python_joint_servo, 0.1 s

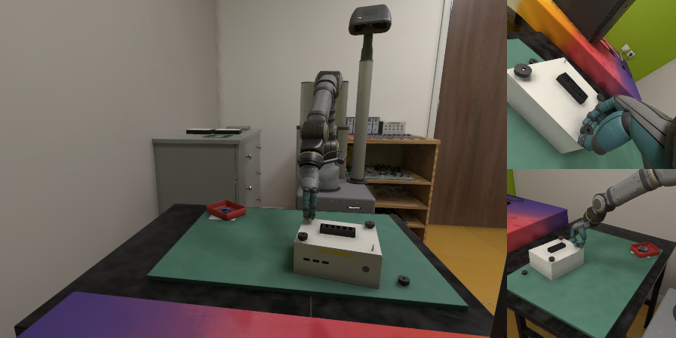R joints -4 15 -13 110 6 19 -4, 537 -52 765, -1 0 -100, 99 -15 -1, 14, tips 13 25 104, 20 51 105, 6 53 105. Torso joints 336. Base. Camera 1182 -65 1010, -96 -19 -21, -20 98 0
arm.servo_j([-0.070, 0.264, -0.221, 1.916, 0.113, 0.331, -0.064])
arm.gripper.move(0.014)
arm.move_thumb(0.013, 0.025, 0.104)
arm.move_index(0.020, 0.051, 0.105)
arm.move_middle(0.006, 0.053, 0.105)
torso.move(0.336)
base.move(0.000, 0.000, 0.000)

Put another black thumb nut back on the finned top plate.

arm.servo_j([-0.068, 0.271, -0.218, 1.922, 0.116, 0.319, -0.066])
arm.gripper.move(0.000)
arm.move_thumb(0.013, 0.034, 0.102)
arm.move_index(0.019, 0.047, 0.103)
arm.move_middle(0.005, 0.048, 0.103)
